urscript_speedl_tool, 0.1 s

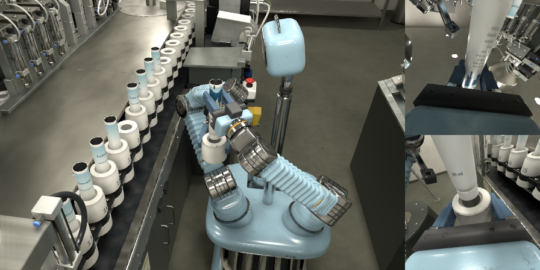R 33 646 798, -33 30 -90, -94 0 34, 75. L 31 479 808, -44 -24 87, -89 0 -45, 36. Camera 1650, 0 61 80, 100 0 0

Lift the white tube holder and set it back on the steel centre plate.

speedl(in_tool([0.000, 0.000, 0.000, 0.00, 0.00, 0.00]), a=5) # right
rq_move(79) # right
speedl(in_tool([0.017, 0.001, -0.003, 0.00, 0.00, 0.00]), a=5) # left
rq_move(183) # left
